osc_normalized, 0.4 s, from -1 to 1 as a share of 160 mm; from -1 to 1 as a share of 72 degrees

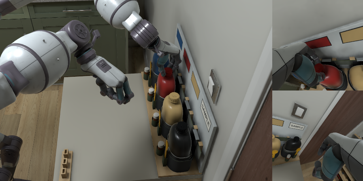R 733 -156 365, 12 -9 -99, 82 -55 15, 11, tips 24 36 133, 26 80 136, 9 54 93. L 925 174 226, 1 0 -100, -78 -63 0, 33, tips 30 -32 153, 34 -88 154, 8 -83 154. Base. Camera 816 -847 1102, -2 71 -70, 100 4 1

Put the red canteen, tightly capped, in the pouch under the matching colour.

[0.000, 0.000, 0.000, 0.000, 0.000, 0.000, 0.82, 0.000, 0.000, 0.000, 0.000, 0.000, 0.000, 0.000, 0.000, 0.000, -0.001, 0.002, 0.008, 0.000, 0.000, 0.000, 0.32, 0.011, 0.137, 0.032, 0.005, -0.090, 0.016, -0.001, -0.079, 0.022, 0.000, 0.000, 0.000]
